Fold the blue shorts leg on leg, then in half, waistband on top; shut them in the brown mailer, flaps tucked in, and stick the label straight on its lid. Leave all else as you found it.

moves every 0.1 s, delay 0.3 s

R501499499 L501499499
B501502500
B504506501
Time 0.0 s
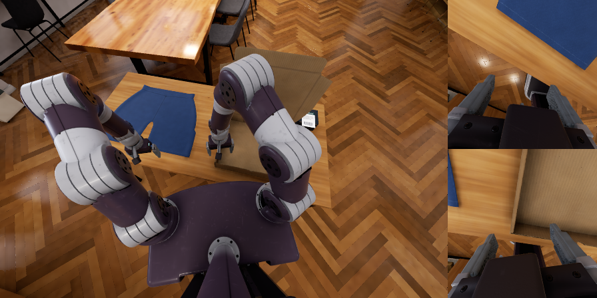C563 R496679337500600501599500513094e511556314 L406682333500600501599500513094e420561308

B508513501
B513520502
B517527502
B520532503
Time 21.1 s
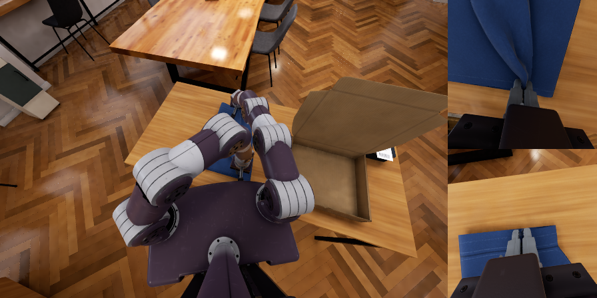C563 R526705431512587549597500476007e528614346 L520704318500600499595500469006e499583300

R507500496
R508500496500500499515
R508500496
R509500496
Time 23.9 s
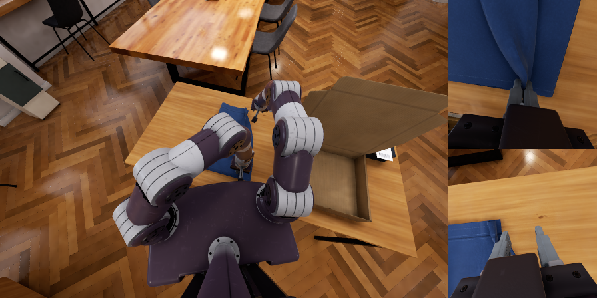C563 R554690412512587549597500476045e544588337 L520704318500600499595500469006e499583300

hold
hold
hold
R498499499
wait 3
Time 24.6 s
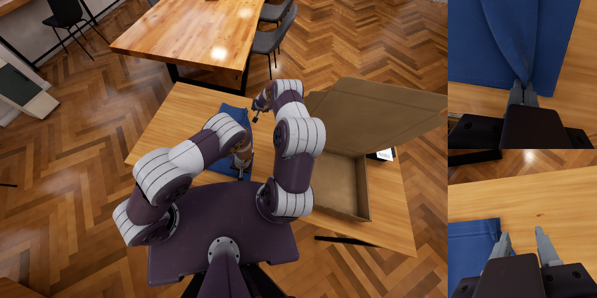C563 R554690412512587548597500476045e544587337 L520704318500600499595500469006e499583300

L500501499500500499507
L501502498500500498520
L502504497500500497500
L503504497499500496514
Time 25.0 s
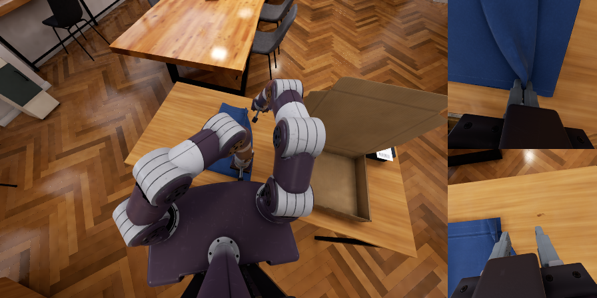C563 R554690412512587548597500476045e544587337 L520705318500600499595500470013e499583300

L504504497499501495500
L505502497499501494500
L507501497499500494500
L509500496498500494500
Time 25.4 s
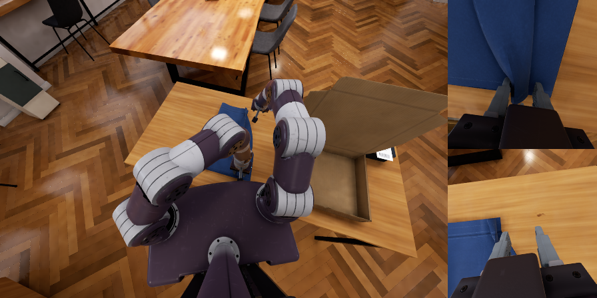C563 R554690412512587548597500476045e544587337 L521706318504600498595495469040e499584301

L513499495498500494500
L516498494498500494500
L519498493498500493500
L520498493498500493500
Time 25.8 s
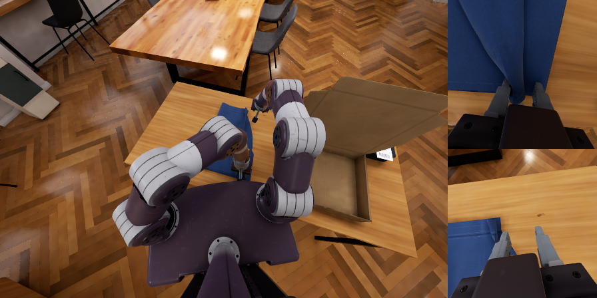C563 R554690412512587548597500476045e544587337 L526707316514599496594486469040e497586300

L518498493498500493500
L516498494498500493500
L513498496498500494500
L510498496498500495500
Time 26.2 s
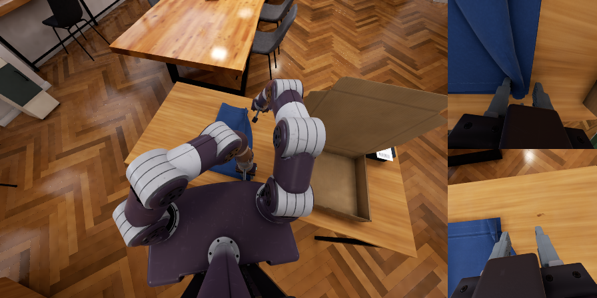C563 R554690412512587548597500476045e544587337 L534707313523597493592476470040e496589297

L506494498499500495500
L503490499499500495500
L502484501499500496500
L502481501499500497500
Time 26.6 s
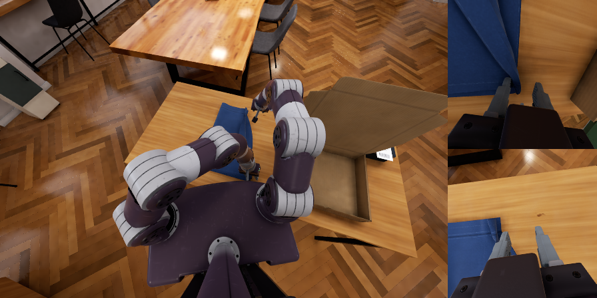C563 R554690412512587548597500476045e544587337 L539705312530595490590468470040e494590296

L502479502499500497500
L500480503
L494481505500500500500
L486482507500500502500
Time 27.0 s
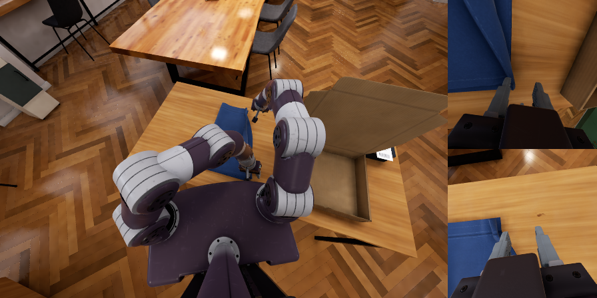C563 R554690412512587548597500476045e544587337 L540699313535593489589464471040e492587295

L475482511501500504500
L465482514502500506500
L458484516502500507500
L454485518502500508500
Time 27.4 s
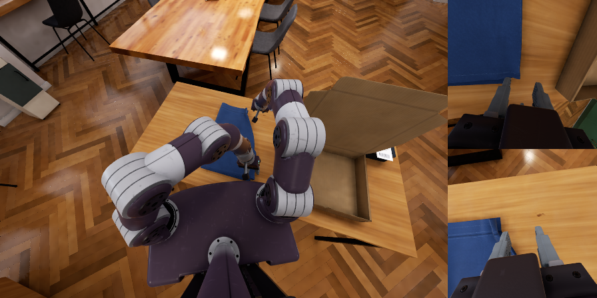C563 R554690412512587548597500476045e544587337 L536691316534593489589464471040e489581296

L454488518502500508500
L456491517502500507500
L457494516502501507500
L458496515502503507500
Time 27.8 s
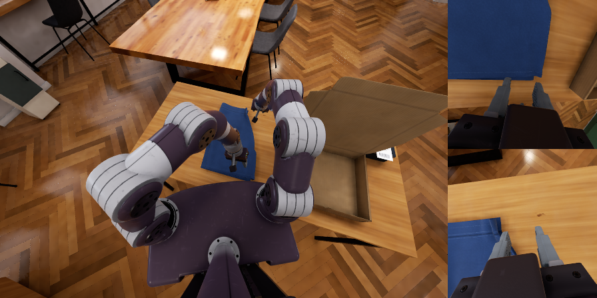C563 R554690412512587548597500476045e544587337 L517684325524597493592475470040e480570299

L457497515503504507500
L455497517503506507500
L455498517503507506500
L455498517503508506500
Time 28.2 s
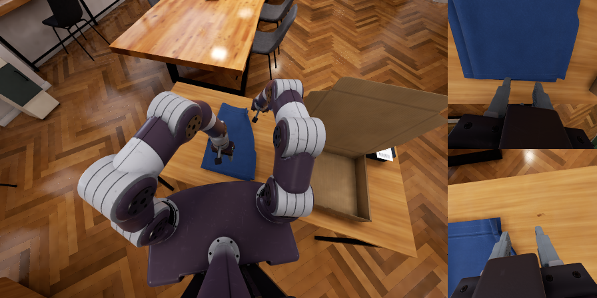C563 R554690412512587548597500476045e544587337 L499682332515599495593484466040e472566302

L457498516503509506500
L460498515503509506500
L466498513502508505500
L471499510502507505500
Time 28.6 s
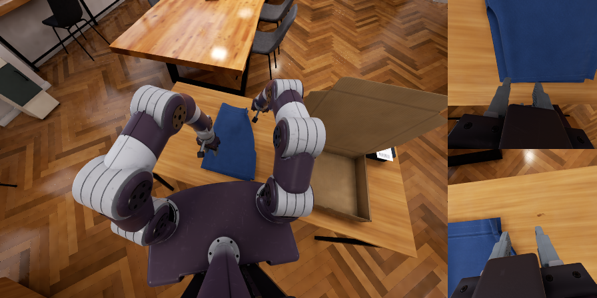C563 R554690412512587548597500476045e544587337 L481681340507600498589492455040e464565305

L478499507502505504500
L486499504501503502500
L493499502
hold
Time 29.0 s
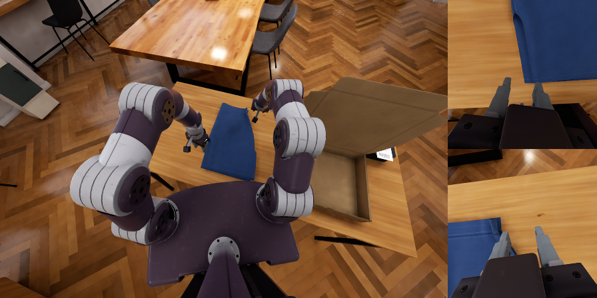C563 R554690412512587548597500476045e544587337 L469681345501600500585499447040e459565307

hold
hold
R500499498500501500500
R502499497 B501500502
R505499496 B501500504
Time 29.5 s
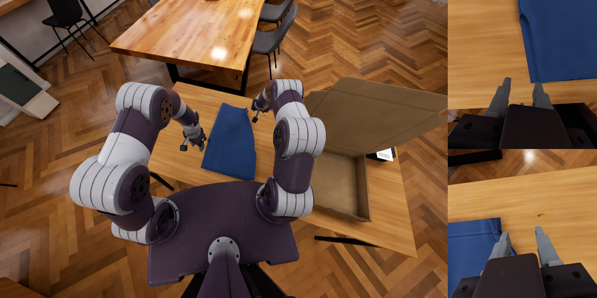C563 R554690412512587548597500476045e544587337 L467681345501600500584500446040e458565307

R507499495500501500500 B502500506
R510499493500502500500 B502501508
R512498492500502500500 B503501510
R514499490500502500500 B504501512
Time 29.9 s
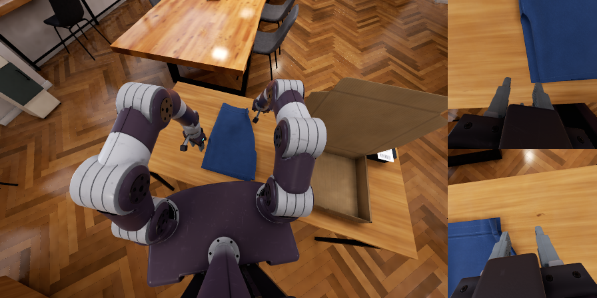C563 R556690410513587548597500474045e545587336 L467681345501600500584500446040e458565308

R516498489501503499500 B505501514
R518500487500504499500 B505501515
R520499486500504500500 B505501517
R522499485500504500500 B505501519
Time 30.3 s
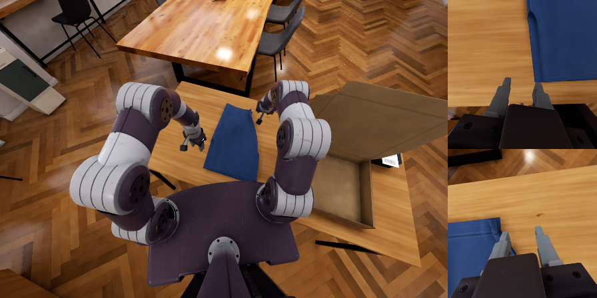C563 R562690407514587548596500471045e548586333 L467681346501600500584500446040e458565308

R524498483500504500500 B506501520
R524499481500504500500 B507501521
R524500481500504500500 B507501522
R526499480500505499500 B507501523
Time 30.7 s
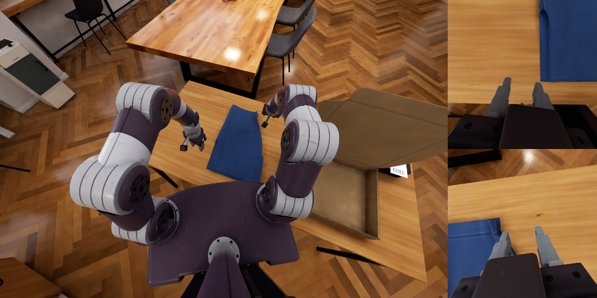C563 R571689401517587547594500465045e552586329 L467681346501600500584500446040e458565308

R526499478500505499500 B507502523
R526499477500505500500 B508502524
R525499477500505500500 B508502524
R526499477499505500500 B508501525
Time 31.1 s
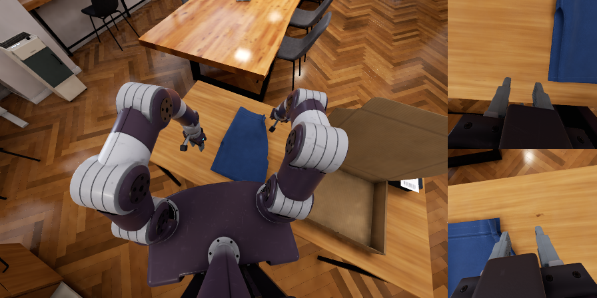C563 R582690392520586546591500459045e557585322 L467681346501600500584500446040e458565308

R526499476499505499500 B507501525
R525499475500505499500 B507501525
R523499475500505500500 B507502523
R522498475500505500500 B508502523
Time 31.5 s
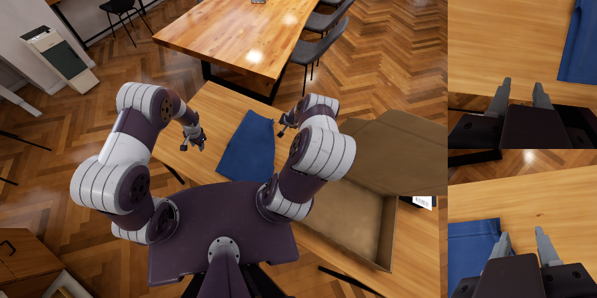C563 R593690382523587544588500453045e562584317 L467681346501600500584499446040e458565308

R521499476500505500500 B507502523
R520499478500505499500 B507501522
R519499477499504499500 B506501520
R518499478500504500500 B506501519
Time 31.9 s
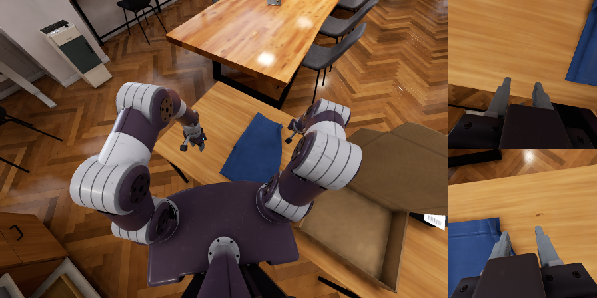C563 R602689374526587543585500448045e565584312 L467681346501600500584500446040e459565308

R516499480500504500500 B506501518
R514499481500504500500 B505501517
R512499483500503500500 B504501515
R511498484500503500500 B504501513
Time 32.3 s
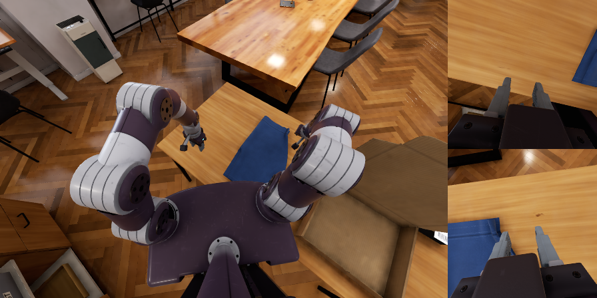C563 R611690363529587541581500442045e568583306 L467681346501600500584500446040e458565308

R509498486 B504501511
R507499489500502499500 B503500509
R506499492 B502500507
R504499493500501500500 B502500506
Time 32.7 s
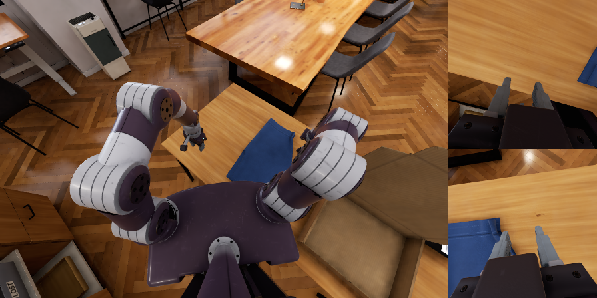C563 R616690357530587540579501439045e571583303 L467681346501600500584500446040e458565308

R502499495
hold
hold
R499499499500500500503
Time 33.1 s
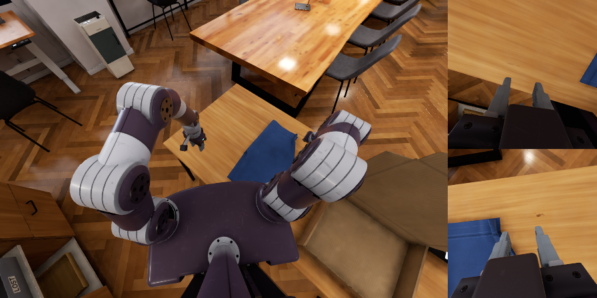C563 R618690354531587539578500438045e571583302 L467681346501600500584500446040e458565308

R498499500499499500500
R497499501498497500503
R495498503497495500500
R492498505496494500500
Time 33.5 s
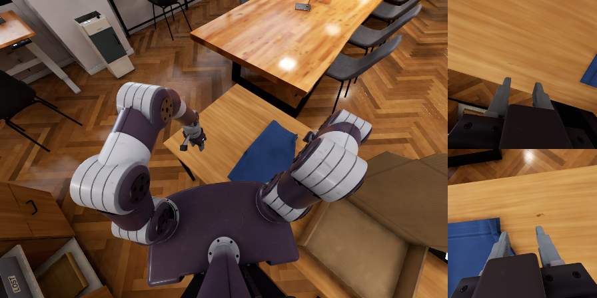C563 R618690354531587539578500438048e571583302 L467681346501600500584500446040e458565308

R490498506494492500500
R488499507492489500505
R487499510492488501500
R487498511491487501500
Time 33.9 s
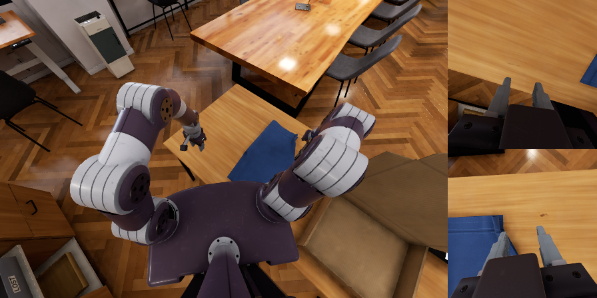C563 R615690357527589536584496446051e574579307 L467681346501600500584500446040e458565308

R487498510491487500500
R488497510492487500500
R491497507495491500500
R496498503498496500503
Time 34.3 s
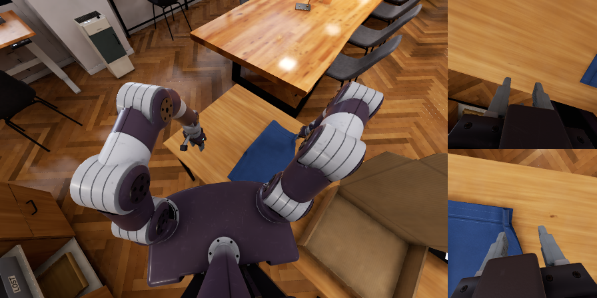C563 R610690361520594528593491463056e578573319 L467681346500600500584500446040e458565308

R499498500
hold
R499498499
R499498499500500500500
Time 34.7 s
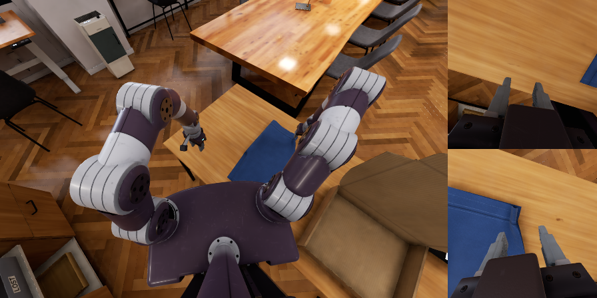C563 R607690363518595525595490472059e579571324 L467681345501600500584500446040e458565308

hold
R498499499500500501500
Re499502499
Re498503497
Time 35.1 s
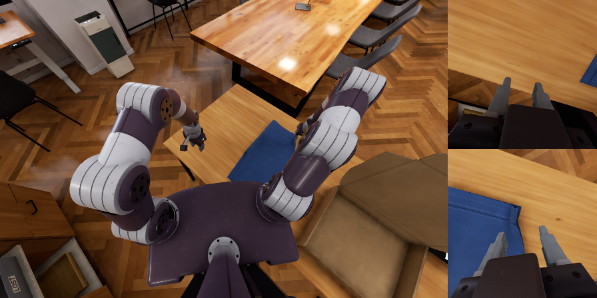C563 R607690363518595525595490472059e579571324 L467681346501600500584500446040e458565308

R499499500e496504495
R498499500500499500500e500501502
R493499505496493500500
R488499509493488500504e494499515
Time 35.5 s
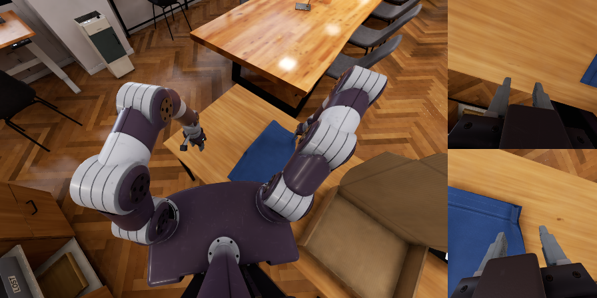C563 R607690363517595525595490472059e580570325 L467681346501600500584500446040e458565308

R486500510491485501500
R483498512490483502503
R480497513491481503500
R485498511494484501500
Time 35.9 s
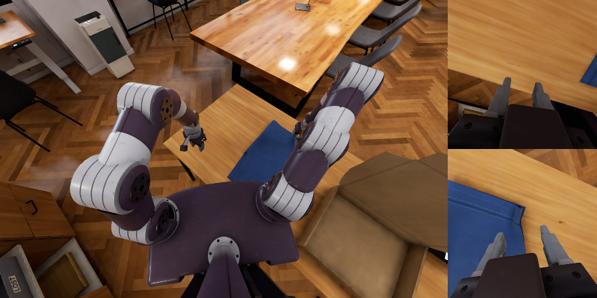C563 R606690365517596520598486482063e579570328 L467681346500600500584500446040e458565308

R490500509495487500500
R492500509496487500500
R492501509496486501500
R492503508496486502500
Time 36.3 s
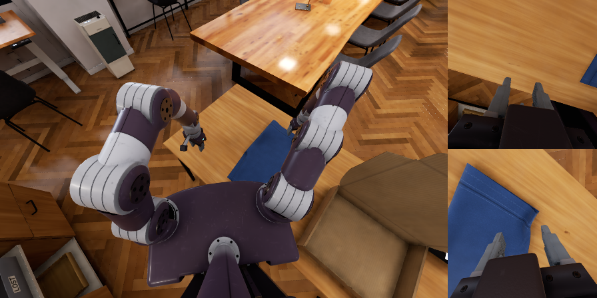C563 R600690371511599512599488508065e575572332 L467681346501600500584500446040e458565308

R492504509496485502500
R492505510497485502500
R493505510497485502500
R493505509497485502500
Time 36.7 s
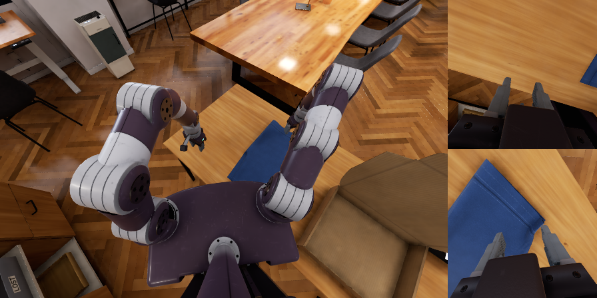C563 R597691375507599508595491529065e574576335 L467681346501600500584500446040e458565308

R493506509497485502500
R493506509497485502500
R493506508497486503500
R494506508497487503500
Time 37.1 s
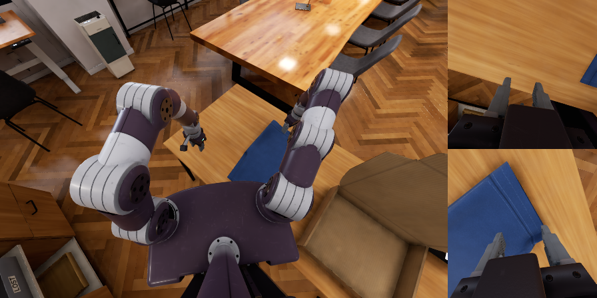C563 R594694380503600504587496550065e573582337 L467681345501600500584500446040e458565308

R495506507498488502500
R496505506498490501500
R496504505498492501500
R497503503499493502500
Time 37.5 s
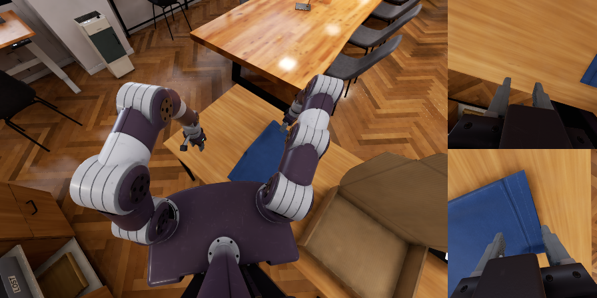C563 R592698383499600499575502566065e573588340 L467681345501600500584500446040e458565307

R498502502499495501500
R498501501500497500500
Re499507498
Re500506497
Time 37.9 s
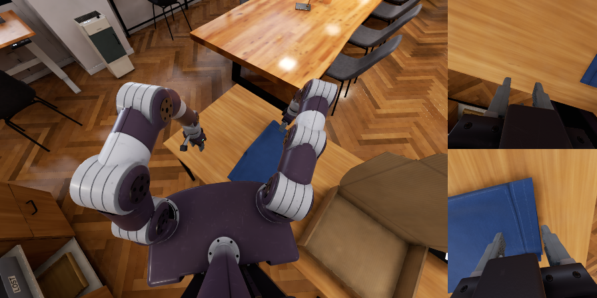C563 R591699385497600497568505573065e572592341 L467681345501600500584500446040e458565307

R500498499500500500500
hold
hold
R500502499499500501500
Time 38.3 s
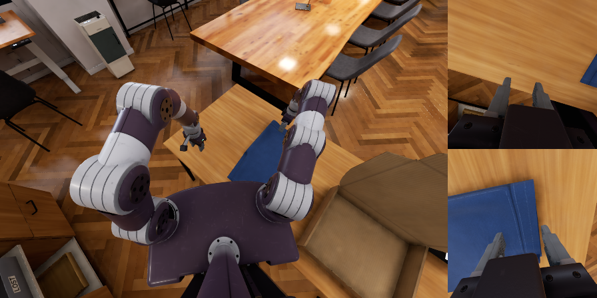C563 R591700386497600496567505574065e572593341 L467681345501600500584500446040e458565308

R501506498
R503512498498500502500
R504514498498500502500
R504515498
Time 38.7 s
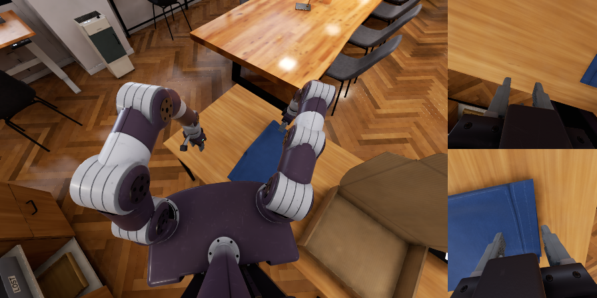C563 R591701386496600495567506574065e572594342 L467681345501600500584500446040e458565308

R502512499499500501500
R500510499
R500508499
R500506499
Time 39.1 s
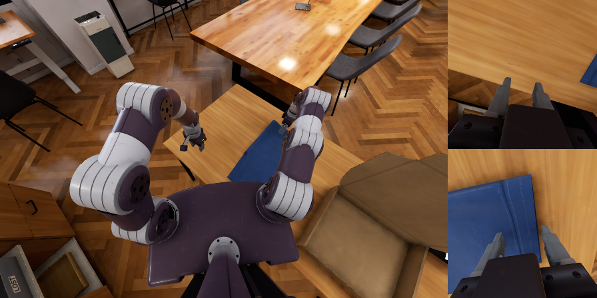C563 R593708385493599492566510574065e574604342 L467681345501600500584500446040e458565307

R500505499
R499503499
R499502499
hold
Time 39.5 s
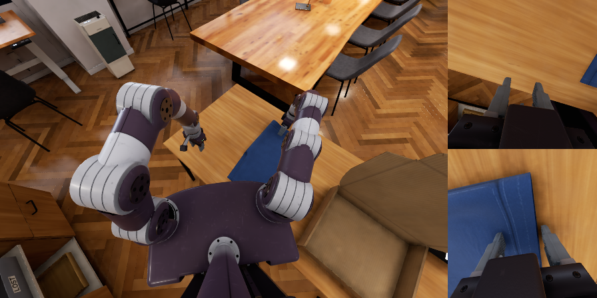C563 R593711385493599492566511574065e574607342 L467681345501600500584500446040e458565307

R499502499
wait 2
R498502497500500501492
R496501496500500501485
R496501495499500501500
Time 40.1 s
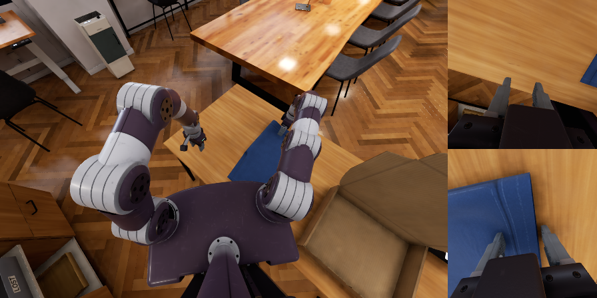C563 R593711386494600493566510574065e575608343 L467681346501600500584500446040e459565308

R495501494498500501490
R494501493498500502490
R495500494498500502494
R495500494497500502500
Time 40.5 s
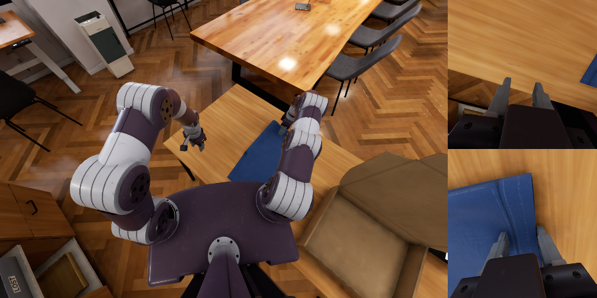C563 R592711384493599492566511574041e574606342 L467681346500600500584500446040e458565308

R496500495497500502492
R495500495497500503500
R496500495498500503493
R496500494498500502500
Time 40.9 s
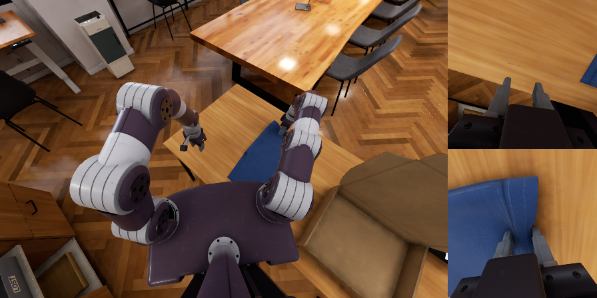C563 R591711383491599489566515574027e574607342 L467681345501600500584500446040e458565308

R496500495499500501490
R495499495499500501490
R495500494499500500494
R497501496500500500494
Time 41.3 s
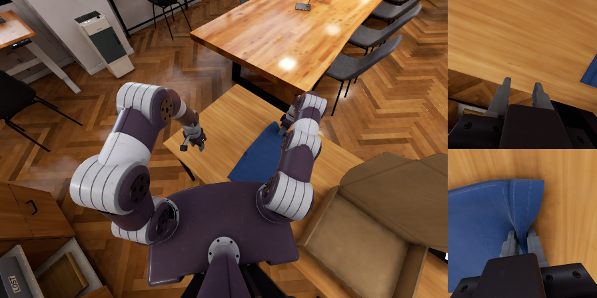C563 R590711382488598487566518573013e575608342 L467681345501600500584500446040e458565308

R498501497500500500494
R498501497499500500494
R498502497499500500495
hold
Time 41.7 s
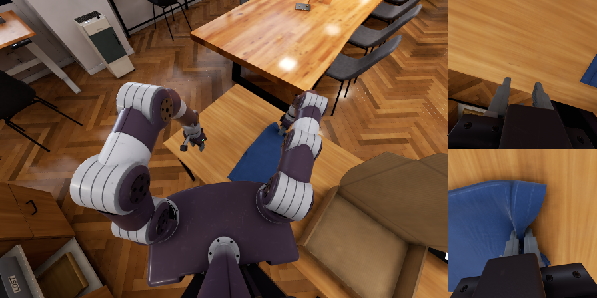C563 R589711381488598486566518573011e574606342 L467681346501600500584500446040e458565308

hold
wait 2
R498500497500500500500
R497498496
R497494495501500499500
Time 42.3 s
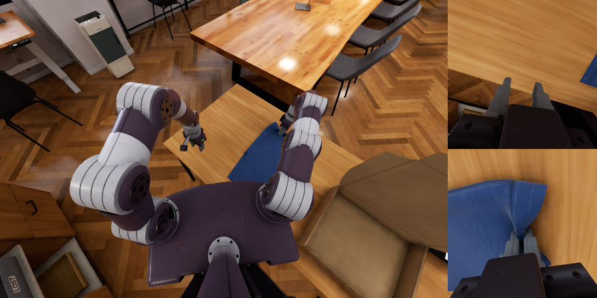C563 R589711381488598486566519573011e574607342 L467681346501600500584500446040e458565308

R496490495
R495487494501500499500
R495485494502500499500
R495484494502500498500
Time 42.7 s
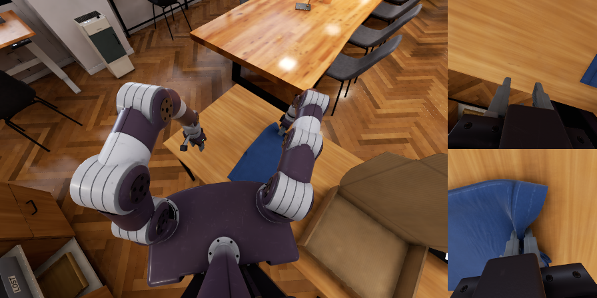C563 R588709380488598487566517573011e574602342 L467681345500600500584500446040e458565307

R495484494501500498500
R494483493501500498500
R492482491502500499500
R490480488502500498500
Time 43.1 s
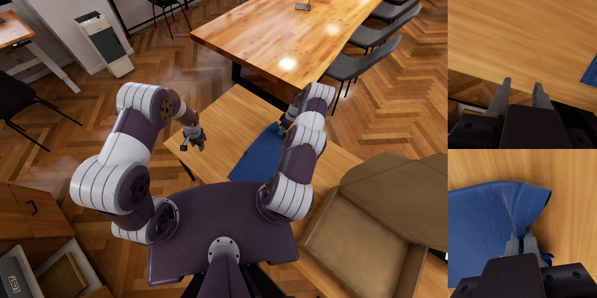C563 R586703378491599489566514574011e572593341 L467681345500600500584500446040e458565308

R489477486503500498500
R489476486503500498500
R488476486502500498500
R489478487501500498500
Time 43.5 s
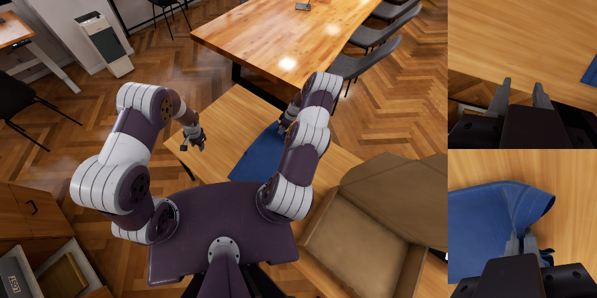C563 R583696374494600493566510574011e570584339 L467681345500600500584500446040e458565307

R490481488502500498500
R492486491
R495490494
R497495496500500500500
